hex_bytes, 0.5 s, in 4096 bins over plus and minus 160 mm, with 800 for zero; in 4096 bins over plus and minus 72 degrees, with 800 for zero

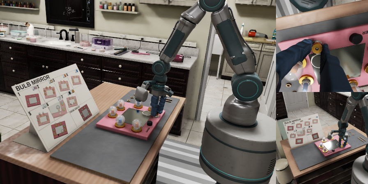R 119 549 1105, -6 100 -5, -75 -8 -66, 25. Base. Camera 609, 2 37 93, 100 -6 0

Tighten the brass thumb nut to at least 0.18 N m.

7E67FF8008007F5886D3B800800800
